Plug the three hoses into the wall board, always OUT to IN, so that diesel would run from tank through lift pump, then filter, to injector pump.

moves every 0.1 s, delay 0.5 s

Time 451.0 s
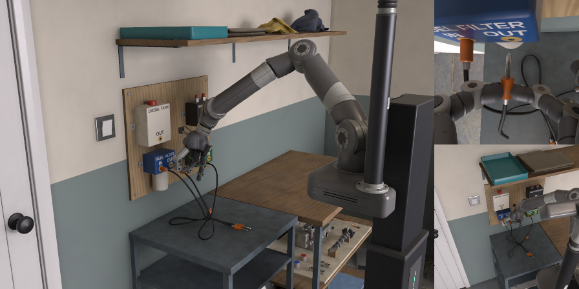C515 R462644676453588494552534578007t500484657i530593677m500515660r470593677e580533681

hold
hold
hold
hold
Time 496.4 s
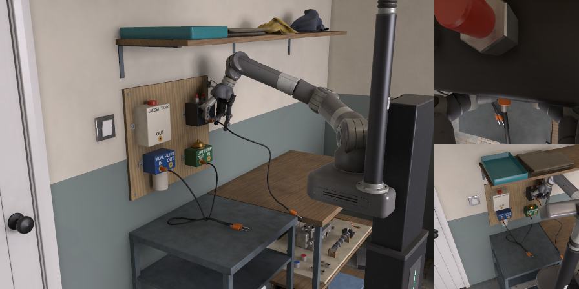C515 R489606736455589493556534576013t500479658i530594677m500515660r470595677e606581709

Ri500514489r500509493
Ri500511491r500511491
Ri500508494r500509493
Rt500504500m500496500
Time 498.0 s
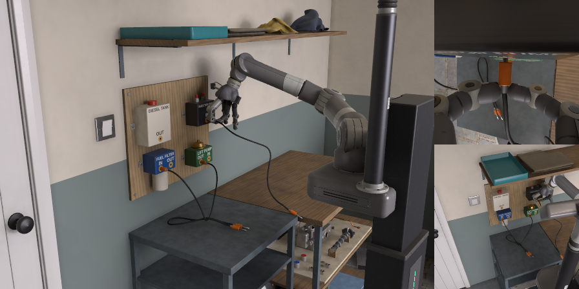C515 R494607732455589493554533577007t500481658i530625657m500511661r470625657e613582710

Ri500492505r500492505
Ri500492505r500492505
Ri500493504r500492505
R500500501i500493504r500492505
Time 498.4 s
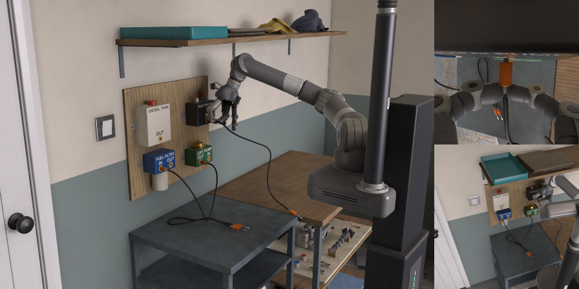C515 R494607732455589493554533577001t500485657i530617664m500510659r470618663e613582710

R498500502i500494503r500492504
R495500504i500495502r500493503
R493500505i500496502m500470478r500495502
R491501507i500496502r500496502
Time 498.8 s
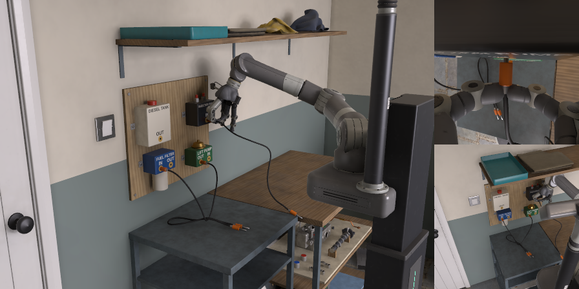C515 R494607732455589493554533577001t500485657i530607670m500510659r470608669e613582710

R490501508
R491500508
R491500508
hold
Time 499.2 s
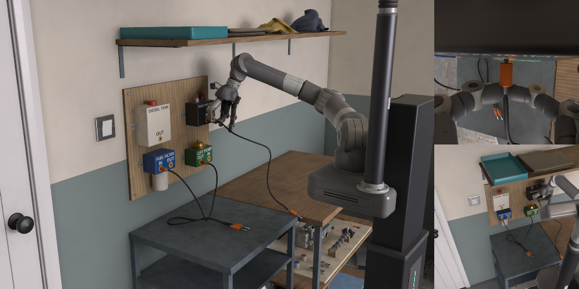C515 R494607732455589493553533578001t500485657i530600674m500510659r470598675e612582710

hold
R493500506
R496500504
R498500503e498502500
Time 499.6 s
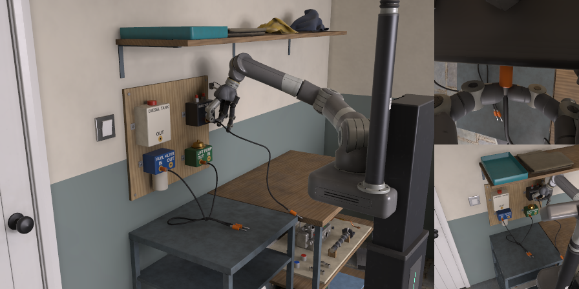C515 R492607733455589493553533578002t500485657i530596676m500510659r470594676e610582710

R500500501
R502500500
R503500498
R503500498
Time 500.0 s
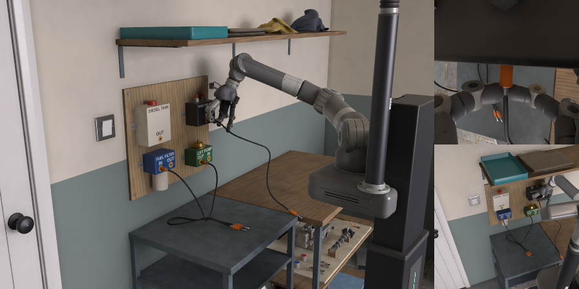C515 R492607733455589493553533578002t500485656i530596676m500510659r470594677e611582710

hold
hold
R501499499
hold
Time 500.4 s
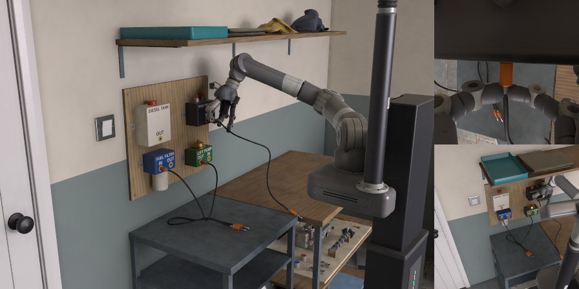C515 R493607733455589493554533578001t500485657i530596676m500510659r470594677e611583710

hold
hold
R501499500
hold
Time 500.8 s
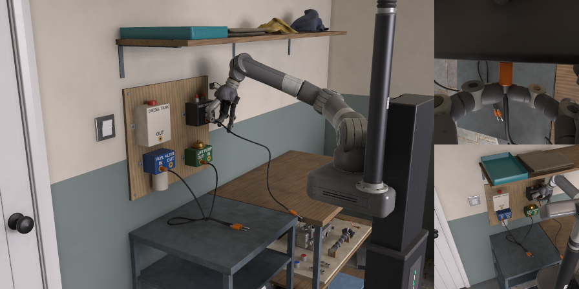C515 R493608732455589493554533577001t500485657i530596676m500510659r470594677e612583710

hold
hold
R500500500
hold
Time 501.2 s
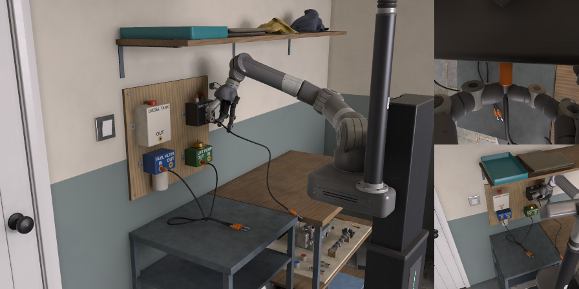C515 R493607732455589493554533577001t500485657i530596676m500510659r470594677e611582710

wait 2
Rt500520488i500498500
Rt500517490i500502499m500474481r500504498
Rt500506496i500515492m500489492r500516491
Rt500495500i500522487m500506499r500522487
Rt500491501i500517490m500511501r500525484
Rt500491502i500516489m500513501r500517487
Rt500493501i500511491m500509501
Rt500497500m500503500
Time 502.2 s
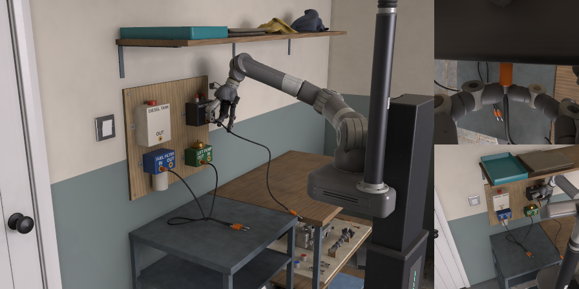C515 R493607732455589493554533577002t500485657i530599674m500510659r470599674e611583710

Rt500500499
R504499497t500501500m500499500
R510498494i500503497
R518497490
